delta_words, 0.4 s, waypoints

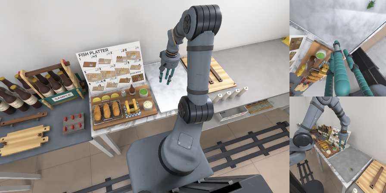R 134 656 559, -5 100 -7, 99 6 12, 42. Base. Camera 800, 0 84 55, 100 0 0

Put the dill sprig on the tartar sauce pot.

R right 117 down 9 away 18 tipaway 1 cw 24 tipright 3
